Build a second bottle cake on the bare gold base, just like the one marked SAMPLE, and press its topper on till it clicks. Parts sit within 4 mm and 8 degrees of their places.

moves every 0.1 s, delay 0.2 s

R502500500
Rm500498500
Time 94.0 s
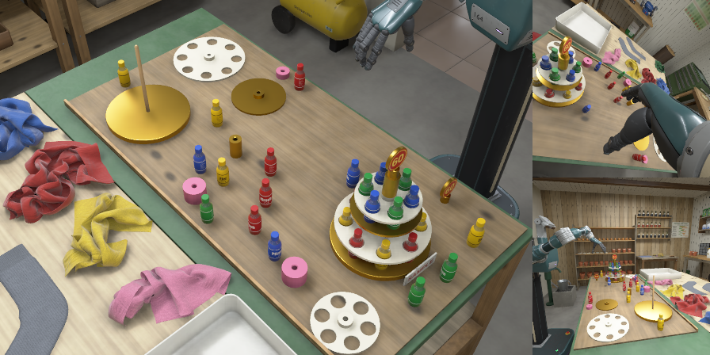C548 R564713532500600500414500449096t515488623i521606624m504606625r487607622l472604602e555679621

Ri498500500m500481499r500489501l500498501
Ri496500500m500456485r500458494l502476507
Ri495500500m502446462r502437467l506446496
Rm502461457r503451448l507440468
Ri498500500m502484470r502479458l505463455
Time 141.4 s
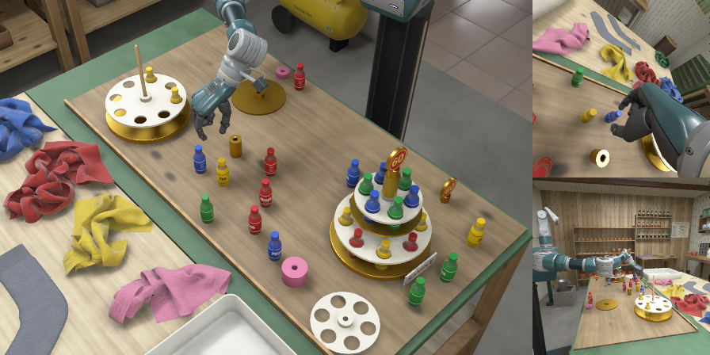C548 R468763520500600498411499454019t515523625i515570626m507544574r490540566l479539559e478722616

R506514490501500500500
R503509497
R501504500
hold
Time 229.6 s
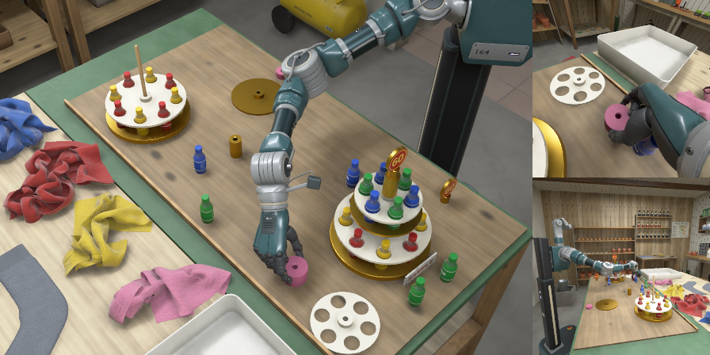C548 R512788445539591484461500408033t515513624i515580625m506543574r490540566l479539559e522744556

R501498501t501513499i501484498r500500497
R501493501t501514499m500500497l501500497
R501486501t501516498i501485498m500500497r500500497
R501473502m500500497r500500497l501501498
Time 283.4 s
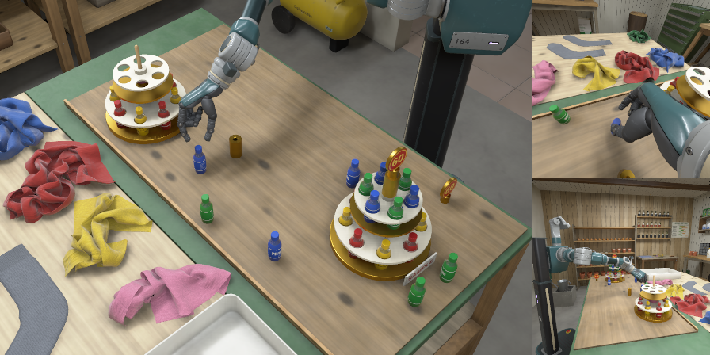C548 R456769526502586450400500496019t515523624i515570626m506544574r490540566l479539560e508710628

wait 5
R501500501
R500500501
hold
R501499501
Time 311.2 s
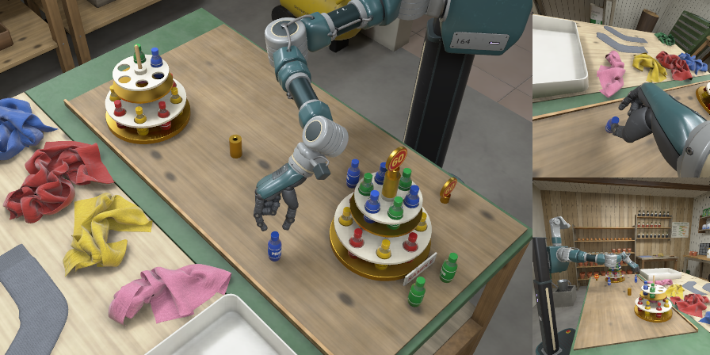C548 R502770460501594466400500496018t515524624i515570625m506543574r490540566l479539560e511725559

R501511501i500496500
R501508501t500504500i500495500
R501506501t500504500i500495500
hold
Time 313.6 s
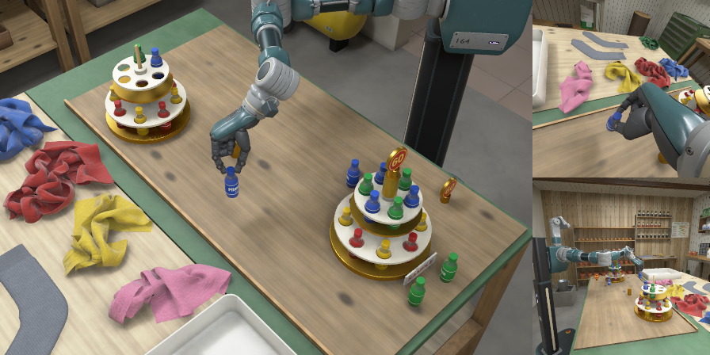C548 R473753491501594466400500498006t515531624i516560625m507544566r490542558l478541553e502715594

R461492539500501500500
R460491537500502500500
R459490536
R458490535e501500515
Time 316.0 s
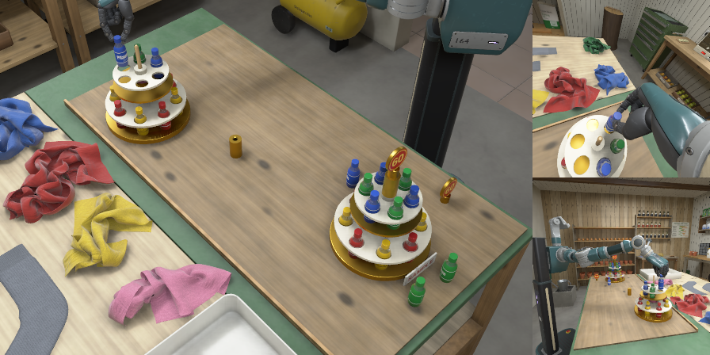C548 R405736582498594466400500505006t515531624i516560625m507544566r490542558l478541553e507711625

hold
hold
hold
hold
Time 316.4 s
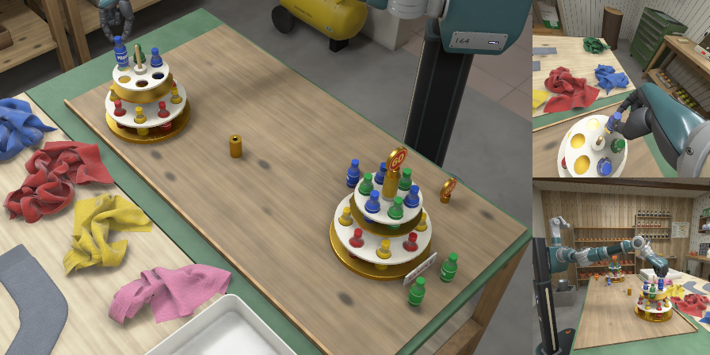C548 R405736582498594466400500505006t515531624i516560625m507544566r490542558l478541553e507711625

hold
Rt502506499
hold
R502499499
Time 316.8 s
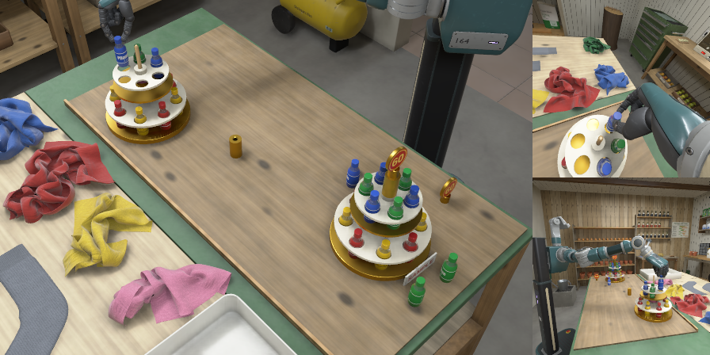C548 R405736582498594466400500505006t515531624i516560625m507544566r490542558l478541553e507711625

hold
hold
hold
hold
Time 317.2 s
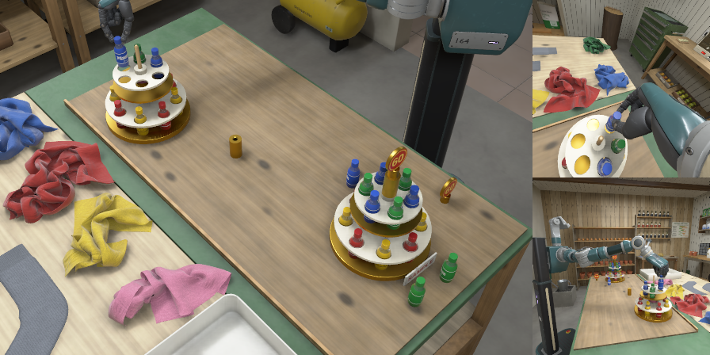C548 R405736582498594466400500505006t517532624i516560625m507544566r490542558l478541553e507711625

R502500499
R501501499
R501502499
R502503500
R502503500
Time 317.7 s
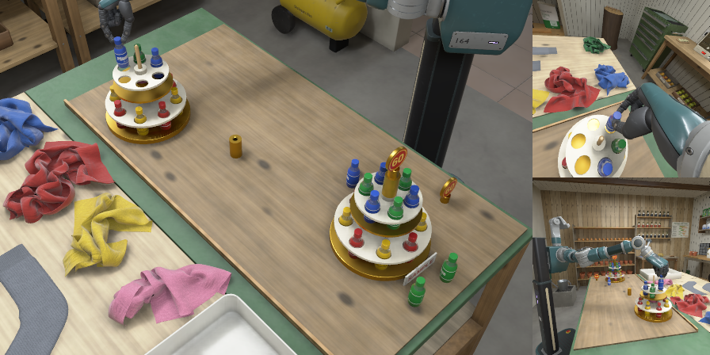C548 R405736581498594466400500505006t517532624i516560625m507544566r490542558l478541553e507711625

R502503500
R502504500t499505499
R502505500e498506496
R502505500
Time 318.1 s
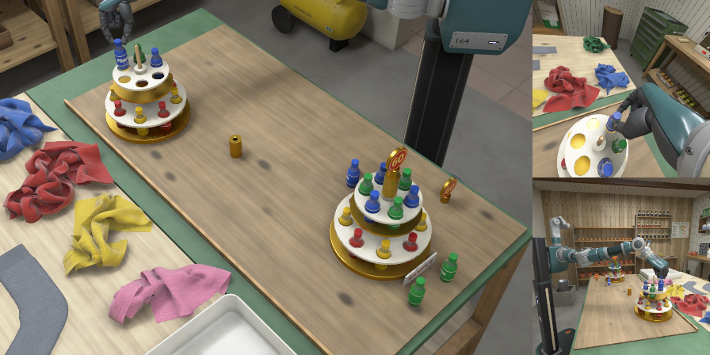C548 R405738581498594466400500505006t517532624i516560625m507544566r490542558l478541553e507711626

R502505499500500501500
R503504500
R503504500499500501500
R502504501
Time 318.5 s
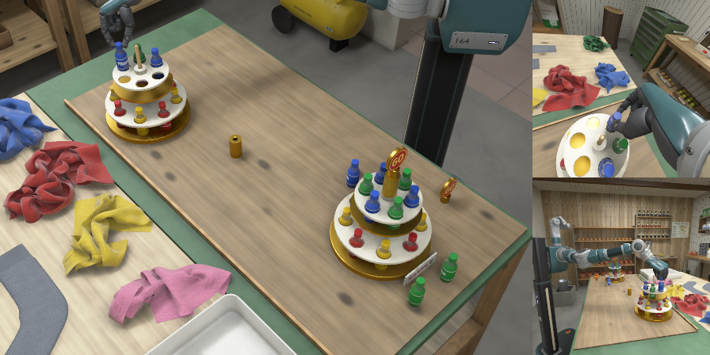C548 R405740581498594466400500505006t515531624i516560625m507544566r490542558l478541553e507713626

R502505501
R502504500500500501500
R503504499
R503504499
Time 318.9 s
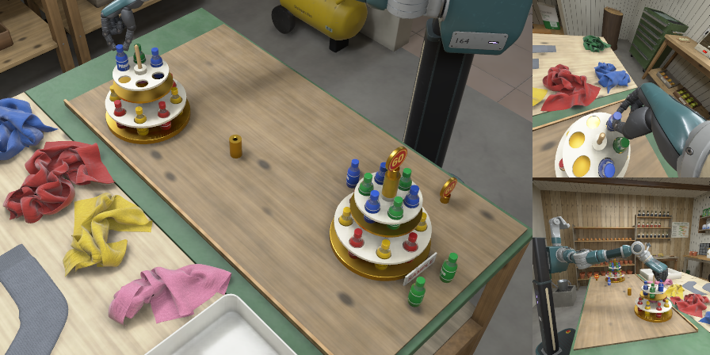C548 R405743582497594465400499505006t515531624i516560625m507544566r490542558l478541553e508713628

R502505500
R502505500500500501500
R502504500
R502504500t501505499
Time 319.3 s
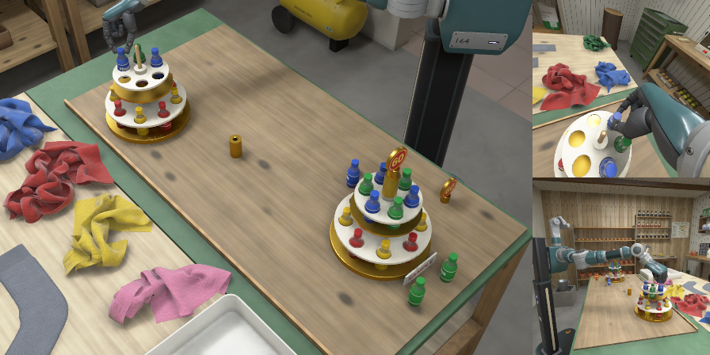C548 R405745582496594465400498505006t515531624i516560625m507544566r490542558l478541553e508714630

R501504500t500503499i500498499
Rt500499500i500501500
R502500499
Rt500498500i500501500
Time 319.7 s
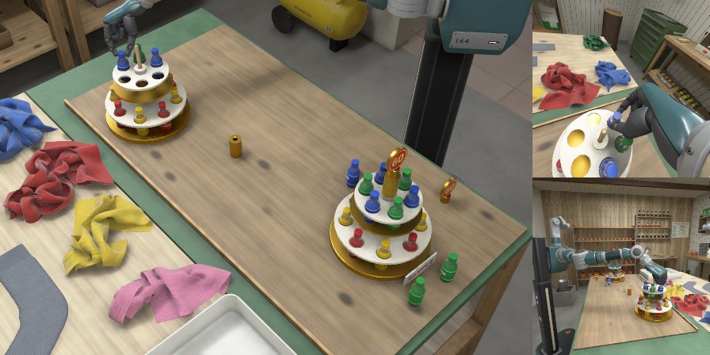C548 R405747582496594465400497505006t515531624i516561625m507544566r490542558l478541553e509714630

Rt500498500i500502500
Rt500497500i500503500
Rt500494500i499508500m500499503r500500502l500500502
Rm500498504l500500503
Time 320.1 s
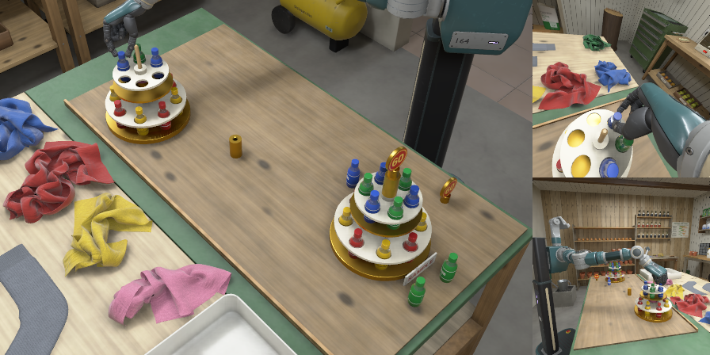C548 R405747582496594465400497505009t515529624i516562625m507544566r490542558l478541553e509714630

Rm500498504r501497504l501498505
R502499500m500499503r500498504l501498503
R501495502m500500502l501499503
R501489504m500500502r500500502l500500502
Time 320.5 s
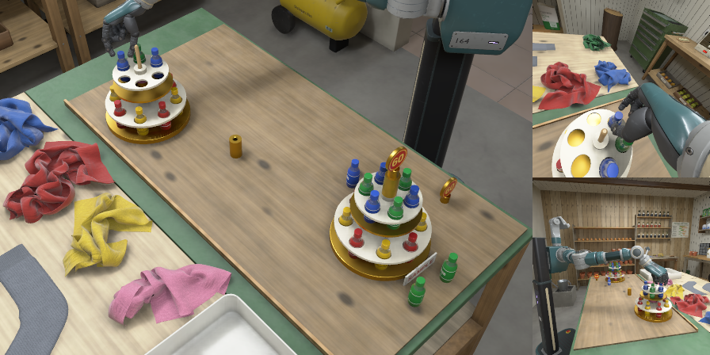C548 R405747582496594465400497505017t515524624i515570625m507542569r490541561l478540556e509714630

R504477506500499500500m500501502r500500502
R509467507500498499500
R521464502500497499500r500501501e505495508
R533469493500497500500m500501501r500501501e507499516
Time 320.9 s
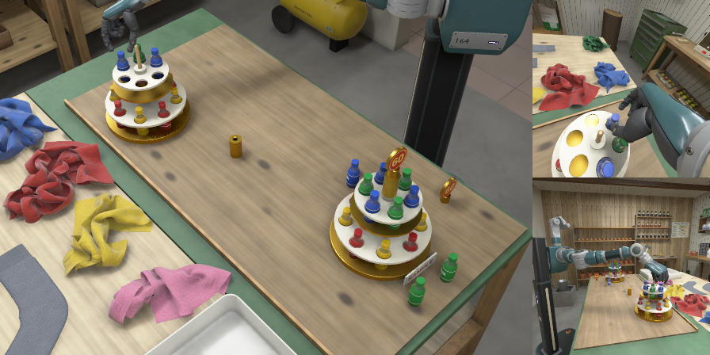C548 R406742583496594465400498504018t515523624i515570625m507542572r490539565l478539559e509713630

R543479484500497500500
R548490477500496500500m500501501
R550500473500496499500
R549506471500496499500e510506516
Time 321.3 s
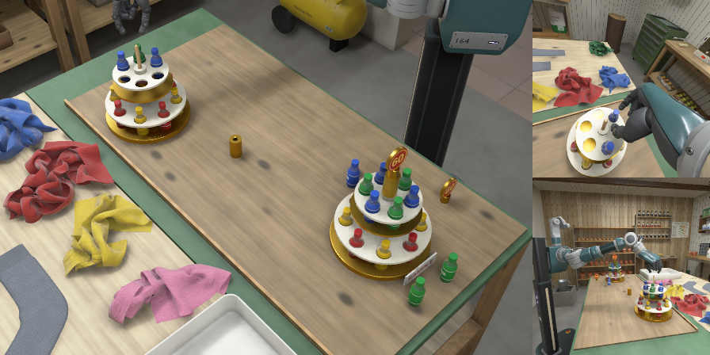C548 R417730581498594465400498501019t515523624i515570625m507543573r490540566l478539559e512712638

R548511469500495499500
R547515468499495499500
R546519469500495499500
R545520469500495499500e503504504
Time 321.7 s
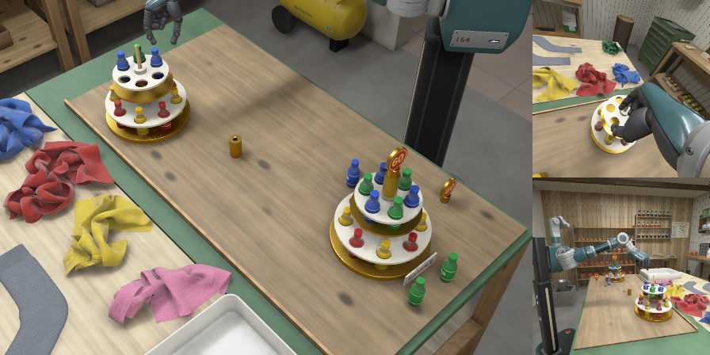C548 R440732569500594465400498494019t515523624i515570625m507543574r490540566l478539559e519713647

R546517470500496499500e502504503
R548512472500496499500e501503502
R550509473500496499500e499501499
R550508474500496499500
